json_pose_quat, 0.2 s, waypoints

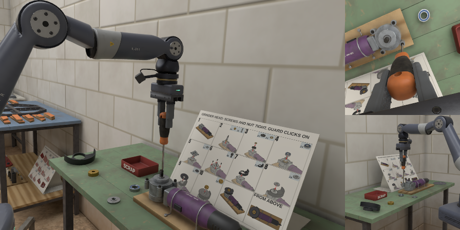R 588 140 247, 1 0 -100, -31 95 0, 31. Camera 348 -617 411, 32 93 -17, 95 -32 6
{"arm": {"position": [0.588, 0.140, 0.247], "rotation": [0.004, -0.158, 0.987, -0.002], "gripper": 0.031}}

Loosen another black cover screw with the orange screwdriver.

{"arm": {"position": [0.588, 0.142, 0.244], "rotation": [0.004, -0.405, 0.914, -0.001], "gripper": 0.000}}
